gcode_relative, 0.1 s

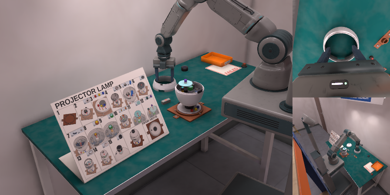R 621 -14 46, 0 0 -100, -90 -43 0, 70. Base. Camera -319 1230 790, 58 -66 -48, -77 -63 -5

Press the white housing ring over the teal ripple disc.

G91 G1 X-0.4 Y0.0 Z-0.8
